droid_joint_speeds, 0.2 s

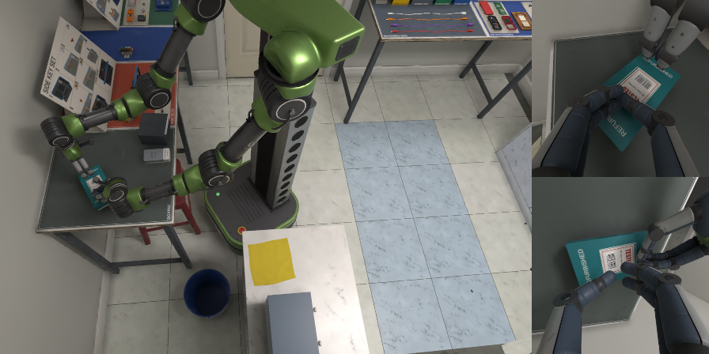R joints 0 31 66 -13 -96 -93, 651 -186 99, -1 45 -89, -3 89 45, 7, tips 0 -15 143, 12 9 144, -12 9 144. L joints -18 26 53 62 -74 24, 647 -114 64, 51 -57 -64, -74 -67 0, 0, tips 0 4 145, 12 -5 146, -12 -4 145. Torso joints 728. Base. Camera 500 677 1332, -30 -35 -89, -83 56 6

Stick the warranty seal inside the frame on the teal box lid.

[-0.10, 0.00, -0.03, -0.23, 0.01, 0.09, 1.00, 0.000, 0.092, -0.044, 0.000, -0.072, -0.030, 0.000, -0.072, -0.030, 0.00, 0.00, 0.00, 0.00, 0.00, 0.00, 1.00, 0.000, 0.000, 0.000, 0.000, 0.000, 0.000, 0.000, 0.006, 0.000, 0.000, 0.000, 0.000, 0.00]
